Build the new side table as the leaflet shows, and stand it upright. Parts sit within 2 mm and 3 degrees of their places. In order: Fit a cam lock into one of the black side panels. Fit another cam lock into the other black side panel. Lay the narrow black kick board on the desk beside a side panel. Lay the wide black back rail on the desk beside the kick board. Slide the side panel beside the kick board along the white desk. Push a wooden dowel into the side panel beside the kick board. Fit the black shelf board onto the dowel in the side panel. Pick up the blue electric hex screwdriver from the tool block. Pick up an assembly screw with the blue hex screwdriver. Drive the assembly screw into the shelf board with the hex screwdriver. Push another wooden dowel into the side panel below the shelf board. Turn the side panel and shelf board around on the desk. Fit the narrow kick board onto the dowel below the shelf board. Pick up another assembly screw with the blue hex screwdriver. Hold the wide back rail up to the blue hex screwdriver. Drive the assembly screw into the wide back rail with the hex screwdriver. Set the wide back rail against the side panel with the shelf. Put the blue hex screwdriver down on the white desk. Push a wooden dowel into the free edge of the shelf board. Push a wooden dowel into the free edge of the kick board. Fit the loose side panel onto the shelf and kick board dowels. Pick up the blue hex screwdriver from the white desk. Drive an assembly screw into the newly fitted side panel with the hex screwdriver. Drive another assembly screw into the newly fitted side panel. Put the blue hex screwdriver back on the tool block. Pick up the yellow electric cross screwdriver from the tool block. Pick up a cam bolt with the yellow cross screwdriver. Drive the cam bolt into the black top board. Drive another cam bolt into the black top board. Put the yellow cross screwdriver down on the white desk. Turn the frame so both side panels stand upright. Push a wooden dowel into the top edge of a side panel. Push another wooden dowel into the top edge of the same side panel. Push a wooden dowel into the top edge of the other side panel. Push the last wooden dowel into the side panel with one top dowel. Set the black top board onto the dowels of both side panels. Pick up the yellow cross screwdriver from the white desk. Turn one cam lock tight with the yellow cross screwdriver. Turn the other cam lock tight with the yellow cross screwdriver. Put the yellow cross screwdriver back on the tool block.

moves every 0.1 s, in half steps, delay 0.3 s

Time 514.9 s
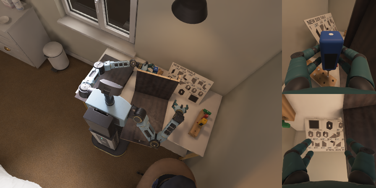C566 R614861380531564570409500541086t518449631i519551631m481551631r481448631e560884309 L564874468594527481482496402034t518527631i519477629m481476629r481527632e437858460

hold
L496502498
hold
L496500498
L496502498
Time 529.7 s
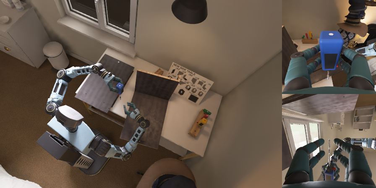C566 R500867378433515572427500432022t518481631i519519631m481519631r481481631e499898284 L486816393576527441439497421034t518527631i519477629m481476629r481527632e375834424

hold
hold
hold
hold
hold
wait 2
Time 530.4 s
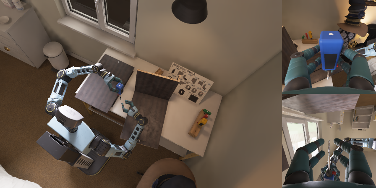C566 R496867382432514572427500431022t518481631i519519631m481519631r481481631e498899287 L486816393576527441439497421034t518527631i519477629m481476629r481527632e375834424

R488502510t500503500i500497500m500497500r500502500
R475506521t500503499i500496499m500495499r500504499
R469508529t500506498i500491497m500490497r500509497
R466506528t500502499i500497499m500497499r500503499
R472504523t500504499i500494498m500495498r500505498
R477504519t500498502i500503502m500504502r500497502
R482502515
R483502514t500497501
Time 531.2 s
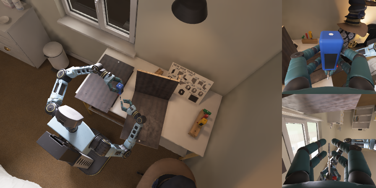C566 R492868386432514572428500431011t518486630i519513629m481512630r481487629e497899289 L486816393576527441439497421034t518527631i519477629m481476629r481527632e375834424

hold
R493500504i500501500m500501500r500499500
hold
hold
hold
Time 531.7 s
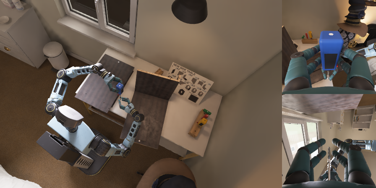C566 R489869390432514572428500431015t518484631i519515631m481515631r481485631e496900291 L486816393576527441439497421034t518527631i519477629m481476629r481527632e375834424

Rt500505500i500495500m500494500r500505500
hold
Rt500505500i500495500r500505500
Rt500505500i500495500m500494500r500505500
Rt500505500i500495500m500494500r500505500
Rt500505500i500495500m500499500r500501500
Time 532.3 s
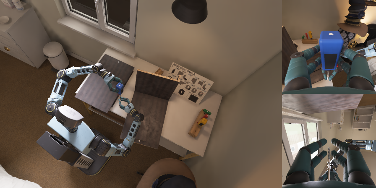C566 R488869390432514572427500431008t518488631i519512631m481511631r481488631e496900291 L486816393576527441439497421034t518527631i519477629m481476629r481527632e375834424

Rt500501499i500498499m500496498r500503498
Rt500503498i500494497m500491496r500509496
Rt500506496i500490494m500486493r500513494
Ri500490495m500487494
Rt500501500i500498499m500494498r500506498
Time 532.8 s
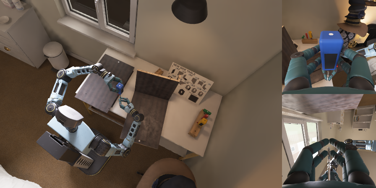C566 R488869390432514572427500431000t518493631i519507631m481509632r481489631e496900291 L486816393576527441439497421034t518527631i519477629m481476629r481527632e375834424

hold
R496498498
R495498494495500504500t500501499 L500498503495500504500
R491496489490500506500 L504498507491500508500
R487496482482498513500t500502499i500497499 L510500515483498514500
R482494476476498518500 L515502521476498518500
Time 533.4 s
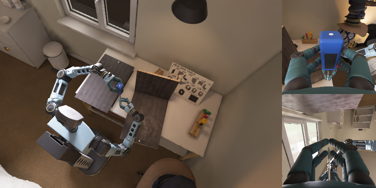C566 R488869390432514572427500431000t518493631i519507630m481509632r481490631e496900291 L486816393576527441439497421034t518527631i519477629m481476629r481527632e375834424

R478492471470496523500 L517504527470496523500
R476488468465496527500 L520508530465496524500
R475484467463496528500 L519510531462496526500
R475482467462496526500 L520514530462496526500
R476480465462496526500 L520516530462496526500
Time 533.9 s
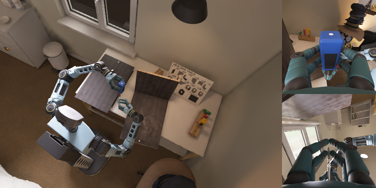C566 R485868386429517569429482432000t518493630i519507630m481509632r481490631e497900289 L489816397573526437441478422034t518527631i519477629m481476629r481527632e379834423

R477476467462496526500 L519520529462496526500
R479474468462496526500 L516522528462496526500
R480472470462496526500 L516524528462496526500
R481470471462496526500 L515526527462496526500
R484468472461496528500 L513530525462496526500
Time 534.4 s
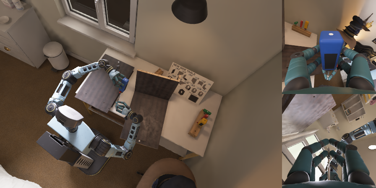C566 R481865379424521562437451440000t518493630i519507630m481509632r481490631e500897286 L493819403570522432450447431034t518527631i519477629m481476629r481527632e385835421

R485466473461496528500 L511532522461496525500
R485464476461496528500 L510534521461496525500
R488462479462496526500 L508534519461496525500
R489460481462496526500 L507536518461496525500
R490458482461496525500 L504536515461496525500
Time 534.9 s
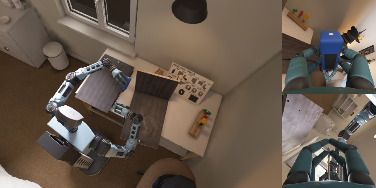C566 R477859373419523554450425456000t518493630i519507630m481509632r481490631e504894286 L497825409568516429464422448034t518527631i519477629m481476629r481527632e391838419

R492458484461496525500 L503538513461498525500
R491456486461496525500 L501538510461498525500e508522494
R495456488461498525500 L499540508461498525500e503522495
R498454491461498525500 L498540507461496525500e499526498
R498454494461498525500 L495540504461496525500e496528501
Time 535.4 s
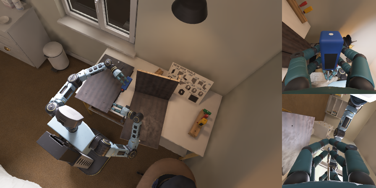C566 R475851369414522545466408479000t518493630i519507630m481509632r481490631e509890287 L499833413568508427481406472034t518527631i519477629m481476629r481527632e394842418

R500454497461496525500 L496540501460496523500
R500456500461496525500 L493542498460496523500
R501456502461496525500 L493542495460498523500
R503456503461498525500 L491542492460498523500
R505456506461498525500 L489540491460498523500
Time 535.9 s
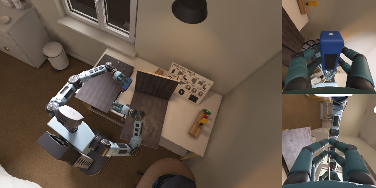C566 R475842367409518538483402506000t518493630i519507630m481509632r481490631e514884291 L499842415569499428499400500034t518527631i519477629m481476629r481527632e394848418

R506456508460498523500 L487540487460496523500
R507458512460498523500 L486538486460496523500
R509458514460498523500e515470521 L484536484461498522500
R510460515460498523500e514470522 L483536483460498521500
R511462517460498523500e512472524 L482534479460498521500
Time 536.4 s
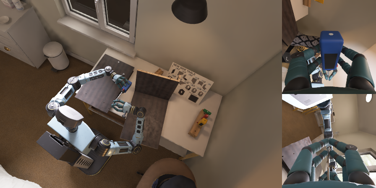C566 R476834368406513532497405531000t518493630i519507630m481509632r481490631e517879295 L498850414571491431513404526034t518527631i519477629m481476629r481527632e389856419

R511464519460498523500e509474526 L482534476458496522500
R511466522460498523500 L481532474458498522500
R512468524458498522500 L481530471458498522500
R513470525458498522500 L481528471460498521500t500458478i500551456m500552458
R515470527460498521500 L480526467460498521500
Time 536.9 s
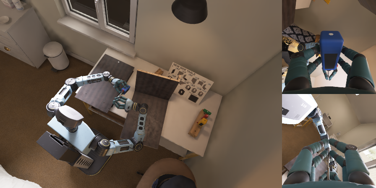C566 R479825372404505527512421559000t518493630i519507630m481509632r481490632e520873300 L495858410576482437527421555034t518527631i519477629m481476629r481527632e382863419

R514472530460498521500 L480522467460498521500
R516476531460498521500 L479520465460498521500e462518498
R514478532458498522500 L479518465460498521500e463516497
R515482534458498522500 L478516464460498521500e465518495
R515484534458498522500e491490536 L478512461459498519500e465520493
